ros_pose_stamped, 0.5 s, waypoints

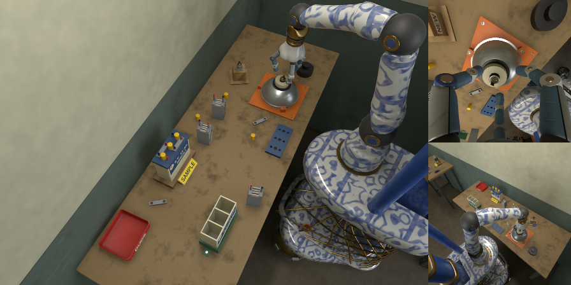R 432 -93 124, 1 0 -100, -99 -13 -1, 66, tips 0 -41 146, 35 20 147, -35 20 147. Base. Camera 121 774 1043, 32 -42 -85, -81 -59 -2
pose: {position: {x: 0.4320, y: -0.0933, z: 0.1244}, orientation: {x: -0.751, y: 0.660, z: -0.007, w: 0.003}}
gripper: {position: 0.0656}
thumb: {thumb_x: 0.0000, thumb_y: -0.0411, thumb_z: 0.1465}
index: {index_x: 0.0354, index_y: 0.0203, index_z: 0.1467}
middle: {middle_x: -0.0350, middle_y: 0.0204, middle_z: 0.1469}
base: {forward: 0.0000, left: 0.0000, turn_left: 0.000}

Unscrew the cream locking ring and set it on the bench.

pose: {position: {x: 0.4345, y: -0.0779, z: 0.0925}, orientation: {x: -0.726, y: 0.687, z: -0.003, w: 0.002}}
gripper: {position: 0.0661}
thumb: {thumb_x: 0.0000, thumb_y: -0.0412, thumb_z: 0.1464}
index: {index_x: 0.0357, index_y: 0.0206, index_z: 0.1466}
middle: {middle_x: -0.0354, middle_y: 0.0205, middle_z: 0.1470}
